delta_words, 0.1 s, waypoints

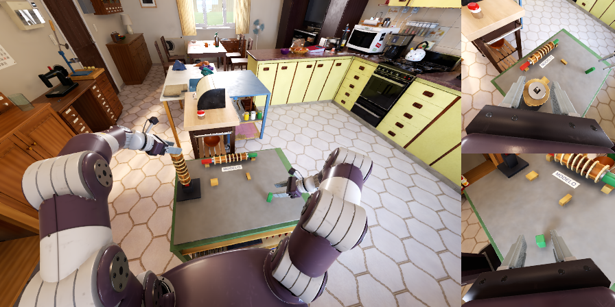R 239 698 432, -67 70 25, 35 0 94, 50. L -253 472 511, 49 70 53, 74 -1 -67, 52. Base. Camera 834, 0 71 71, 100 0 0

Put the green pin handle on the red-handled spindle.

R right 3 up 5 near 1 tipaway 0 L left 10 up 3 near 11 tipaway 0 B500500500
